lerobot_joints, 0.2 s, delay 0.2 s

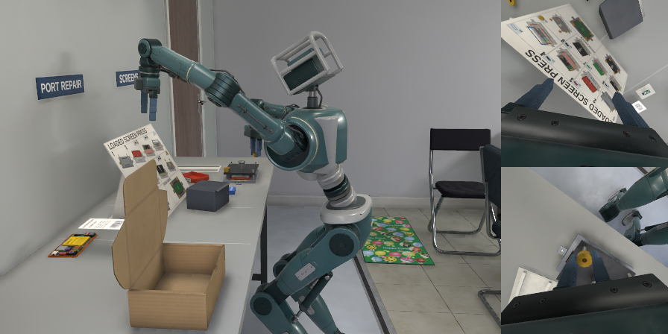R joints 91 56 -73 131 -79 103 -165, 328 -198 95, 1 0 -100, -88 48 -1, 26. L joints 145 42 -126 62 -59 105 -120, 493 375 331, 12 -2 -99, -72 69 -10, 110. Torso joints 269. Base. Camera -370 1658 504, 35 -91 -23, -93 -36 -1
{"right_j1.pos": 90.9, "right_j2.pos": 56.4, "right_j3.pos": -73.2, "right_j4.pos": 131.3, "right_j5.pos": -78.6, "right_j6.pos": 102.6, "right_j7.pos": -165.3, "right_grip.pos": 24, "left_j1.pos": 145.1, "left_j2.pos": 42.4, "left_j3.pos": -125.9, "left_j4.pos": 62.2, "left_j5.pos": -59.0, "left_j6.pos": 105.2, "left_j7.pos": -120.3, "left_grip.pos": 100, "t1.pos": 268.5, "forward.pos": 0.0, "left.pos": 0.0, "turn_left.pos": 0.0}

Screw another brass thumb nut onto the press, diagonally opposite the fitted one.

{"right_j1.pos": 89.4, "right_j2.pos": 56.7, "right_j3.pos": -73.9, "right_j4.pos": 131.8, "right_j5.pos": -80.5, "right_j6.pos": 101.6, "right_j7.pos": -165.4, "right_grip.pos": 16, "left_j1.pos": 145.1, "left_j2.pos": 42.4, "left_j3.pos": -125.9, "left_j4.pos": 62.2, "left_j5.pos": -59.0, "left_j6.pos": 105.2, "left_j7.pos": -120.3, "left_grip.pos": 100, "t1.pos": 268.5, "forward.pos": -0.1, "left.pos": 0.2, "turn_left.pos": 0.0}
